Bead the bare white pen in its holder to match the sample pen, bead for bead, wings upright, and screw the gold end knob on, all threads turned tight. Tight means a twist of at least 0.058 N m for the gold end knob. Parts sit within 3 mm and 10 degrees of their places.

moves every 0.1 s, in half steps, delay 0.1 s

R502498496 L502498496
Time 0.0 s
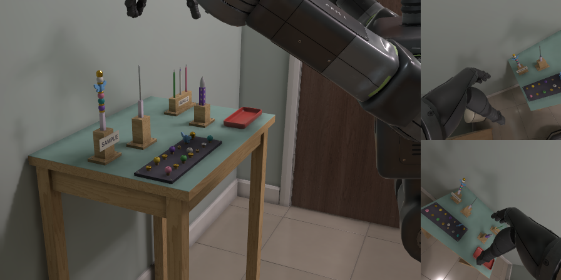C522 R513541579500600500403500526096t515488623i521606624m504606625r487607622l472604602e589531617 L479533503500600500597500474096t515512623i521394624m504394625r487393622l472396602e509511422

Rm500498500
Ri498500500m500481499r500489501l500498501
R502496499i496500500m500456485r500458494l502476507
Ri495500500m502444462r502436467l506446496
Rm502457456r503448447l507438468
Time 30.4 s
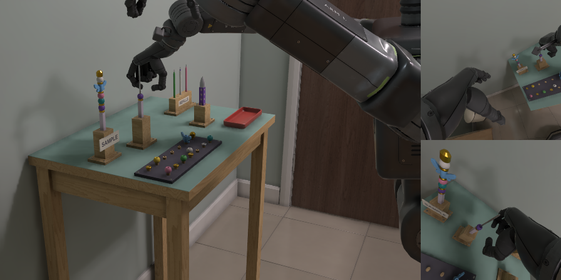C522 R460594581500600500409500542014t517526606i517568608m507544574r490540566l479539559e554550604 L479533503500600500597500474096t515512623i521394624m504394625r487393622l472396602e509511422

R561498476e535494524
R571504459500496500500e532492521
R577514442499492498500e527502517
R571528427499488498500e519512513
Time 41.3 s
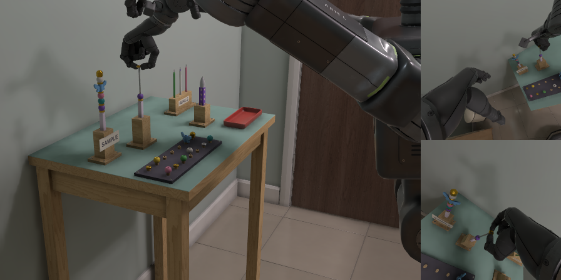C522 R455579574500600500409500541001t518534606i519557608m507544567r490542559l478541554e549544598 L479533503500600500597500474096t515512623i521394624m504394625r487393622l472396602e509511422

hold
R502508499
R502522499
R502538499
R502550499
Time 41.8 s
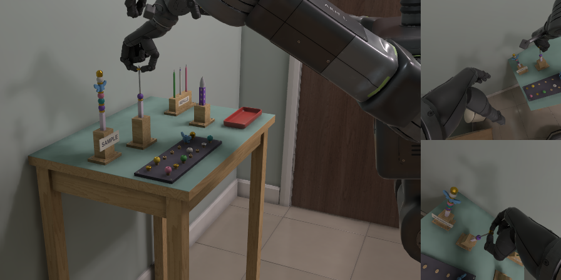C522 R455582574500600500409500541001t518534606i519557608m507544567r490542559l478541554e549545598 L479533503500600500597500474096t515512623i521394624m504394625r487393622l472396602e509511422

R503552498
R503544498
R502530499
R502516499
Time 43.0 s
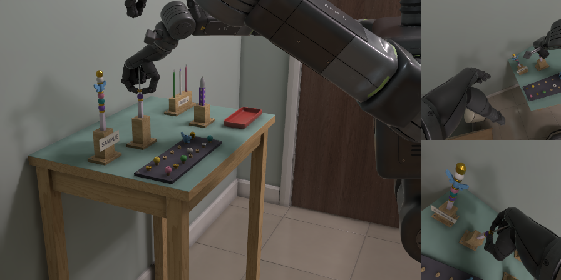C522 R455595574500600500409500541002t518533607i519557608m507544567r490542559l478541554e549551599 L479533503500600500597500474096t515512623i521394624m504394625r487393622l472396602e509511422

Rt500498500i500502499
Rt500497501i500502500
Rt500494501i499507500m500500501r500500501l500500501
Rt500494500i499508500m500500504r500500502l501498503
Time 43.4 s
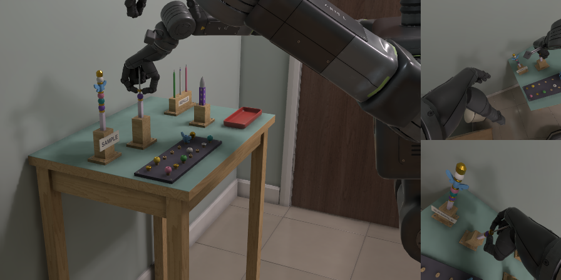C522 R455595574500600500409500541005t518531607i518559607m507544567r490542559l478541554e549551599 L479533503500600500597500474096t515512623i521394624m504394625r487393622l472396602e509511422

Rt500496500m500500506l501499503
Rr500500502l500500502
Rm499500504r500500502l500500502
Rr500500502
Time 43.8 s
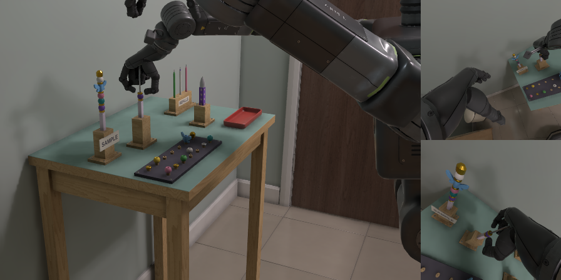C522 R455595574500600500409500541015t518526607i517567607m507544572r490542561l478540556e549551599 L479533503500600500597500474096t515512623i521394624m504394625r487393622l472396602e509511422

R503496500r500500502
R507496510r500500502l501500501
R512494521
R519490530l500500501
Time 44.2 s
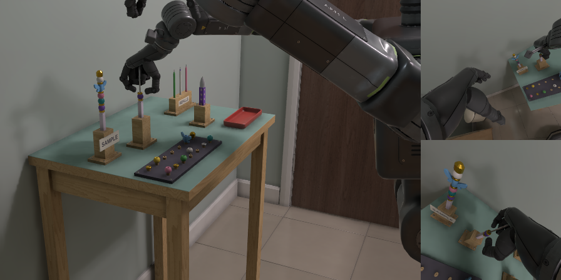C522 R456595576500600500409500541015t518526607i517567608m506543574r490542564l478540558e550551600 L479533503500600500597500474096t515512623i521394624m504394625r487393622l472396602e509511422

R523488533r500499501l500499501
R534490520
R543496501r500499501
R554498483r500499501e531490522
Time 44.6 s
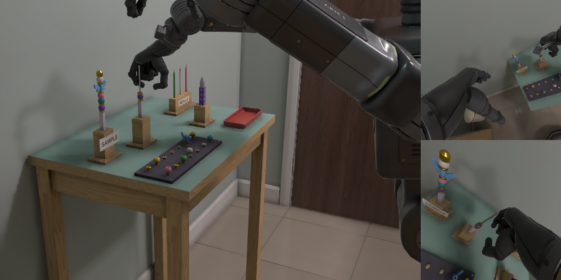C522 R462593581500600500409500541015t518526607i517568608m506543574r490541565l478539559e555550605 L479533503500600500597500474096t515512623i521394624m504394625r487393622l472396602e509511422

R565500473e534490523
R579506470500506500500e537502525
R588518471500512500500e540510525
R591534479499518498500
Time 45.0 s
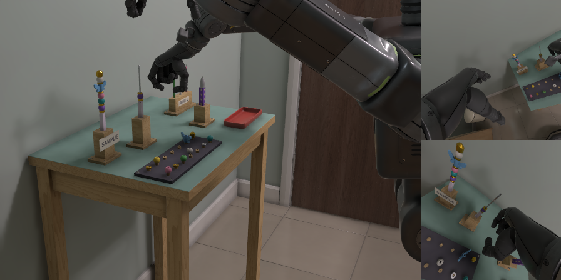C522 R476594576499600500410499544015t518526607i517568608m506543574r490540566l478539560e563550610 L479533503500600500597500474096t515512623i521394624m504394625r487393622l472396602e509511422

R587546487499524498500
R583558492499526498500
R574564496500526500500
R556566499502524499500
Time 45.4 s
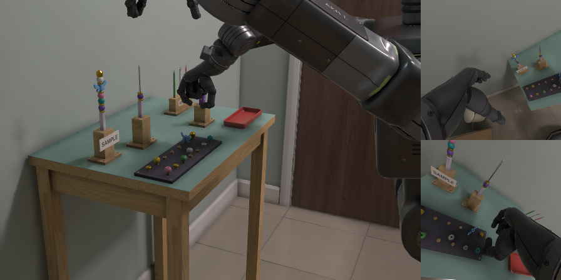C522 R494605574499600500419500558015t518526607i517568608m506543574r490540566l478539560e571553615 L479533503500600500597500474096t515512623i521394624m504394625r487393622l472396602e509511422

R538564498500520497500
R520554498499512498500
R510540497
R503524498500502500500
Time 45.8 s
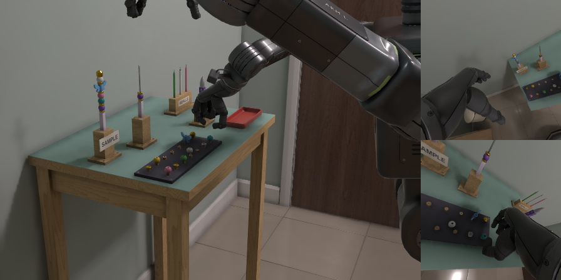C522 R501618574500600500426500568015t518526607i517568608m506543574r490540566l478539560e573559615 L479533503500600500597500474096t515512623i521394624m504394625r487393622l472396602e509511422

R502512499
R500504497
hold
hold
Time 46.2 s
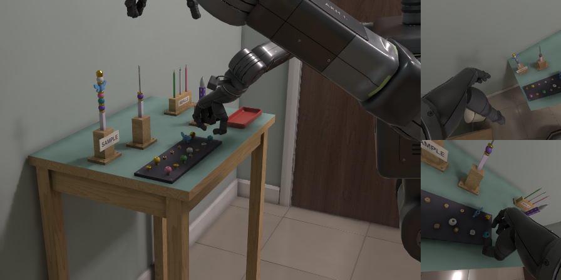C522 R501621574500600500427500568015t518526607i517568608m506543574r490540566l478539560e573561615 L479533503500600500597500474096t515512623i521394624m504394625r487393622l472396602e509511422

hold
R502496499
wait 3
R502504499
R502510499
R502516499
R502516499
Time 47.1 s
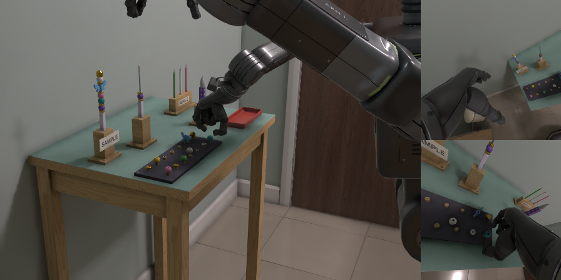C522 R501622574500600500427500568015t518526607i517568608m506543574r490540566l478539560e573562615 L479533503500600500597500474096t515512623i521394624m504394625r487393622l472396602e509511422

R502516499
R502512499
R503508498
R500504497
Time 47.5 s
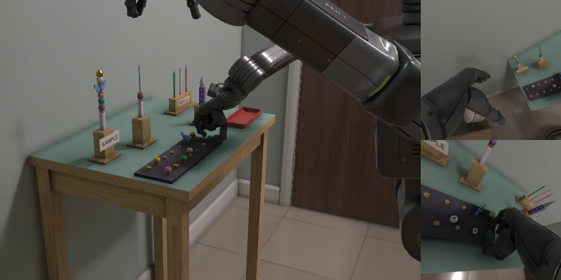C522 R501625574500600500427500568015t518526607i517568608m506543574r490540566l478539560e572563615 L479533503500600500597500474096t515512623i521394624m504394625r487393622l472396602e509511422

R500500497
hold
hold
R502498499
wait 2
Rt500506499i500495500
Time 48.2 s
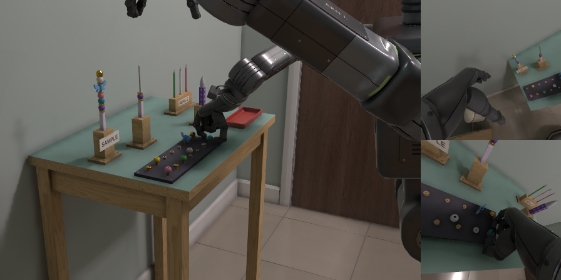C522 R501626574500600500427500568015t518526607i517568608m506543574r490540566l478539560e572564615 L479533503500600500597500474096t515512623i521394624m504394625r487393622l472396602e509511422

hold
hold
Rt500502500i501495500
Ri501495500
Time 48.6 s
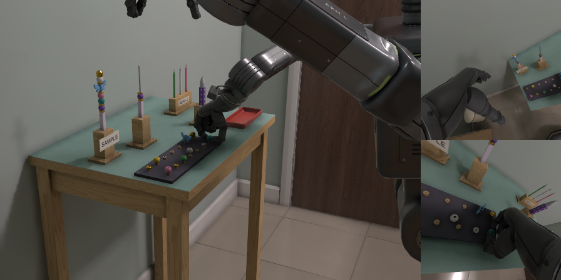C522 R501626574500600500427500568007t518531606i518563608m506543574r490540566l478539560e572564615 L479533503500600500597500474096t515512623i521394624m504394625r487393622l472396602e509511422

Rt500501500i501495500
Rt500503500i500495500
Rt500500499i500499499
Rt500501499i500498498m500500497r500500497l501501498
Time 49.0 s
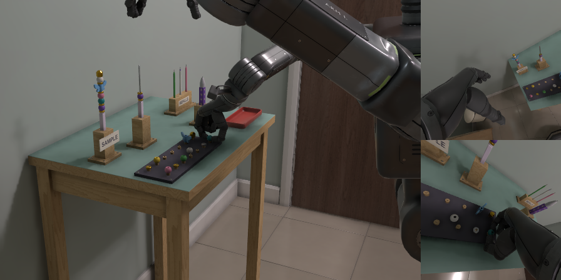C522 R501626574500600500427500568004t518532607i518559609m506543574r490540566l478539560e572564615 L479533503500600500597500474096t515512623i521394624m504394625r487393622l472396602e509511422

hold
Rt500504499i500496499m501500497r500500497l501500497
Rm501500497r500500497l500500498
Rm500500497r500500497l500500498
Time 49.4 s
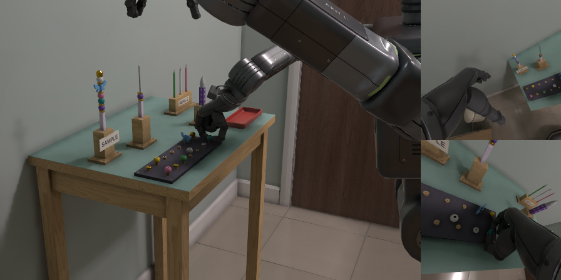C522 R501626574500600500427500568004t517532606i518559608m506543571r490540563l479539557e572564615 L479533503500600500597500474096t515512623i521394624m504394625r487393622l472396602e509511422

Rm500500497l500500498
Rr500501498l500501498
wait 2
R502494499
R502488499
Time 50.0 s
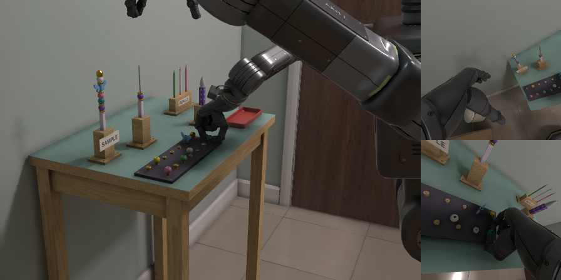C522 R501626574500600500427500568003t517533606i518559608m507543567r490541560l478541554e572564615 L479533503500600500597500474096t515512623i521394624m504394625r487393622l472396602e509511422

R502480499m500501499r500501499
R500474497
R500462497
R496448498
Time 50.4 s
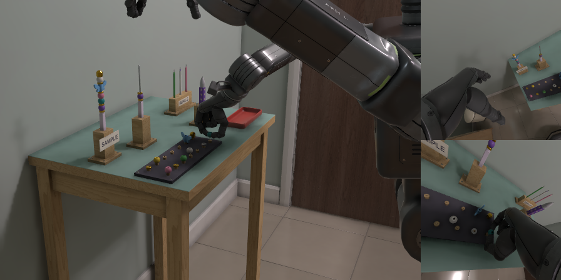C522 R501623574500600499427500568004t517533607i518559608m507544567r490541559l478541554e573562615 L479533503500600500597500474096t515512623i521394624m504394625r487393622l472396602e509511422

R486434498502496499500e493468500
R475424496502492499500e489462498
R462414495500488500500e483460493
R454412494500486500500
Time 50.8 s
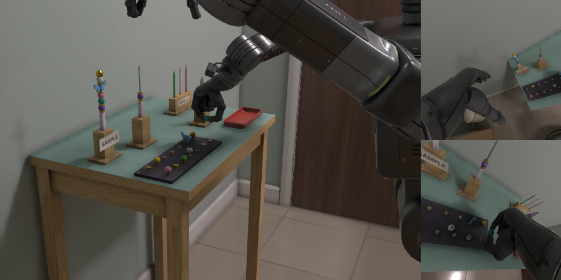C522 R498611574500600500425500566004t517533607i518559608m507544566r490542559l478541554e571556615 L479533503500600500597500474096t515512623i521394624m504394625r487393622l472396602e509511422

R449410495500484500500
R449410495500484500500
R451408493501486502500
R451410493501486502500
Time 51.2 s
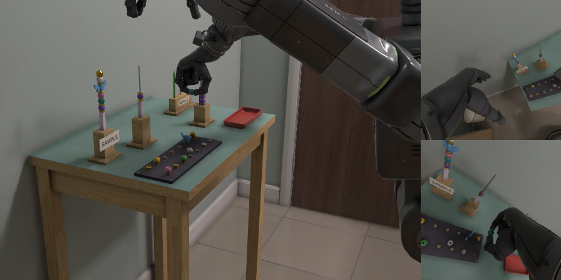C522 R487592573501600500418501557004t517533607i518559608m507544566r490542559l478541554e567549612 L479533503500600500597500474096t515512623i521394624m504394625r487393622l472396602e509511422

R445412495501486502500
R439420497500486500500
R430434499500486500500
R424450503501486502500
